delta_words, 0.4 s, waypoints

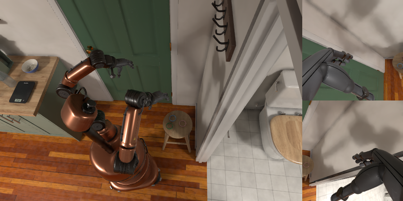R -62 898 468, 0 100 0, 78 0 62, 81, tips 13 -10 103, 18 89 104, 3 90 105, -11 90 102. L -241 913 683, 0 100 0, -78 0 -62, 81, tips 13 10 103, 18 -89 104, 3 -89 105, -11 -90 102. Camera 2317, -9 88 47, 99 10 0

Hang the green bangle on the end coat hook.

R down 87 L down 88
